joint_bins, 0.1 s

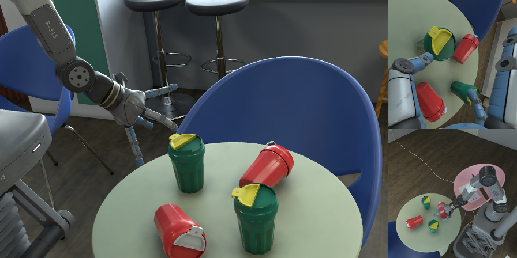R joints -25 28 136 -26 -28 74, 375 219 937, 50 46 -73, 85 -44 30, 80, tips 0 -47 123, 94 0 110, 0 47 123, -94 0 110. Torso joints 258. Camera 804 -596 1462, -34 79 -51, 94 34 -9

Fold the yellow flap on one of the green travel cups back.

122 140 119 124 127 128 163 128 128 128 128 128 128 128 128 128 128 128 128 128
